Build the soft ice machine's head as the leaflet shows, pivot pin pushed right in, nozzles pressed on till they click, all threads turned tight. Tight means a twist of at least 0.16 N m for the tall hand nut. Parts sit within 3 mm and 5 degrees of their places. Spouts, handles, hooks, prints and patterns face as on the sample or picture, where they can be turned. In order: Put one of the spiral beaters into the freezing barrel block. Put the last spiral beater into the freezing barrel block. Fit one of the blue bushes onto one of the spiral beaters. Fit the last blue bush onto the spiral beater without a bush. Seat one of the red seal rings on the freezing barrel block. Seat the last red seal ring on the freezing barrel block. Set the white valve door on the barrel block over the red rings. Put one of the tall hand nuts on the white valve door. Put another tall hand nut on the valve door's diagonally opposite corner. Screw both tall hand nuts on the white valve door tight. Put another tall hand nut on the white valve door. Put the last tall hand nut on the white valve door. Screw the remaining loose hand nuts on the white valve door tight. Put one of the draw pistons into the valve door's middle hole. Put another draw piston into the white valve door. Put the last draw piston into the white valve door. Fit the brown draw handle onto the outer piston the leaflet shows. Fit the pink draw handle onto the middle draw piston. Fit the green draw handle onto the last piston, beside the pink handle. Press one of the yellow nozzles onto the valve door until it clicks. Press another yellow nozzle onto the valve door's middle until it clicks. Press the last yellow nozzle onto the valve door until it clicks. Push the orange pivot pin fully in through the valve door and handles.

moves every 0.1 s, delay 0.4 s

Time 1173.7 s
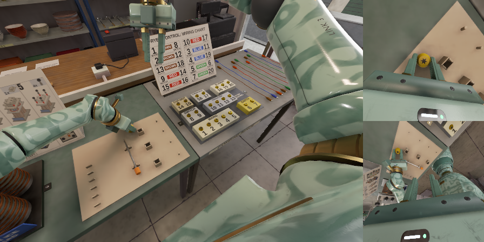C550 R480548348492592462598500480030e545510333 L441626343517593532589500454031e411549260

L485452480497492488500
L487452479497493488500
L487453479497493488500
L486453480497492488500
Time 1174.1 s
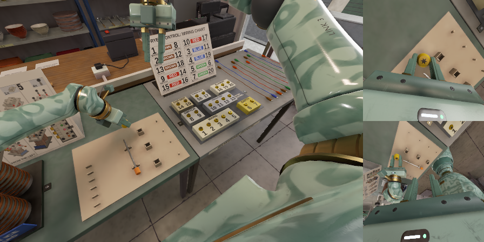C550 R480548348492592462598500480030e545510333 L438612340522592533591494458031e403542256

L485452480497492488500
L485451479497492489500
L486452480497492489500
L486452480498493488500
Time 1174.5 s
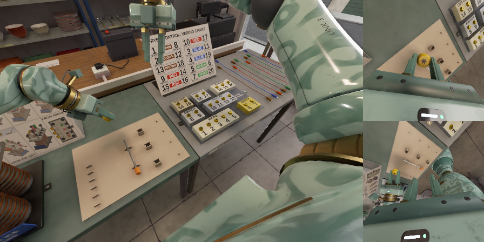C550 R480548348492592462598500480030e545510333 L431588330535588533592474472031e388532242

L485453480498493488500
L483454477497492488500
L481457474497491488500
L477465470497491487500e488494466
